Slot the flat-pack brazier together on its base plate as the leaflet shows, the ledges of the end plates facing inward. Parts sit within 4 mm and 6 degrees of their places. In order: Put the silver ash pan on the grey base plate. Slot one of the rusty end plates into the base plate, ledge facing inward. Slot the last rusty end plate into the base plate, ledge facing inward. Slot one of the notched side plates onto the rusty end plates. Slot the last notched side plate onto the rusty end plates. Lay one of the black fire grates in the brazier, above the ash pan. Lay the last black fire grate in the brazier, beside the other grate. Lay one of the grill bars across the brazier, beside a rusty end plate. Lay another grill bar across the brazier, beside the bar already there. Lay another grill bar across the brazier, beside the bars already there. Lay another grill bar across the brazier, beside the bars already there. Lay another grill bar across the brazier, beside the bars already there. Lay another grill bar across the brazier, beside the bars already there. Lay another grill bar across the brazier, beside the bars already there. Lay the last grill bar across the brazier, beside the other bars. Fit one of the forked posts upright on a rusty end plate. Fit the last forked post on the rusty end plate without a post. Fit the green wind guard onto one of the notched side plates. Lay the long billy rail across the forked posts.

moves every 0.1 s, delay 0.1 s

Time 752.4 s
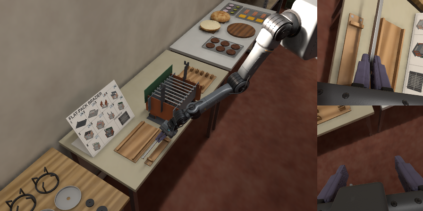C544 R687762662472592527569500572094e763738586 L499817511440579489427451548010e610736543

L499454499e512504508
L499453500e509502507
L499453500e506501505
L499454500e504501504
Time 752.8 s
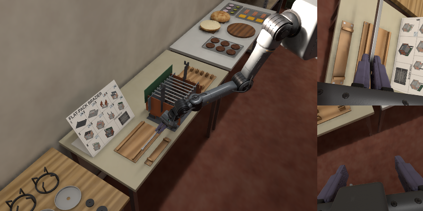C544 R687762662472592527569500572094e763738586 L499796511440579489427451548010e616738547

L499455500e501501503
L498459500e499500501
L499465500e498499500
L499479500
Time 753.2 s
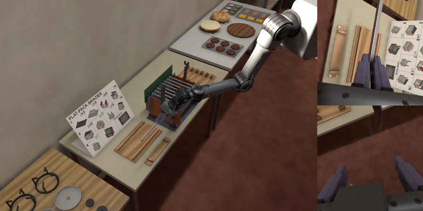C544 R687762662472592527569500572094e763738586 L499777511440579489427451547010e617738548

L499493500
hold
hold
hold
L500500500
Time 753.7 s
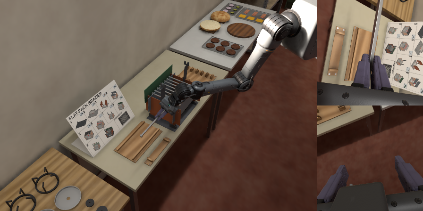C544 R687762662472592527569500572094e763738586 L499771511440579489427451548010e617738548

R500505500e500505500 L500505500e500505501
R500513500e500514500 L500513500e500514501
R500520500e501520500 L500520500e501520500
R500523500e501520500 L500523500e501521500
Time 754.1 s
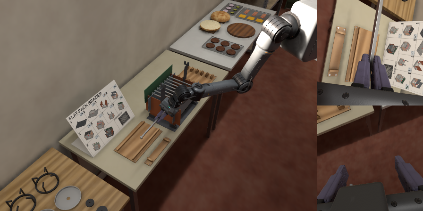C544 R687766662472592527569500572094e763741585 L499776511440579489427451548010e616741549

R500523500e501520500 L500522500e501520500
R500519500e500520500 L500518500e500520501
R499511500e498517500 L500511500e500516501
R499503500 Le500507500
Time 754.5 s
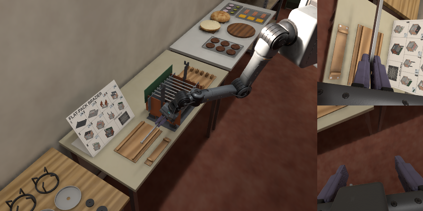C544 R687775662472592527569500572094e764750585 L499785511440579489427451548010e617750549

hold
hold
hold
hold
L500487501
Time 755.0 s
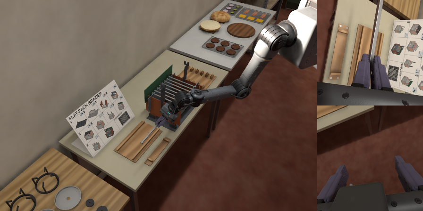C544 R687775662472592527569500572094e763752586 L499785511440579489427451548010e617752549

L501473505
L503462514500501501500
L507459524
L510463533
